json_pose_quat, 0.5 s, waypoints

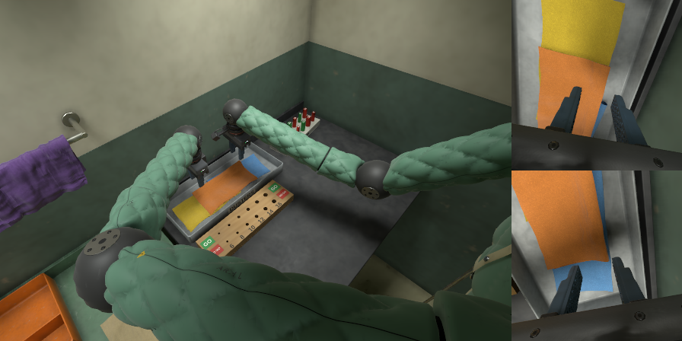R 931 -67 109, 10 0 -100, 100 -1 10, 40. L 932 130 109, 10 0 -100, 100 0 10, 40. Base. Camera 291 411 854, 51 -45 -73, -70 -71 -4
{"right": {"position": [0.931, -0.067, 0.109], "rotation": [0.032, 0.709, 0.704, 0.035], "gripper": 0.040}, "left": {"position": [0.932, 0.130, 0.109], "rotation": [0.034, 0.708, 0.705, 0.035], "gripper": 0.040}, "base": [0.000, 0.000, 0.000]}

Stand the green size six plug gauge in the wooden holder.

{"right": {"position": [0.927, -0.067, 0.116], "rotation": [0.033, 0.709, 0.704, 0.035]}, "left": {"position": [0.928, 0.129, 0.115], "rotation": [0.033, 0.708, 0.705, 0.033]}}
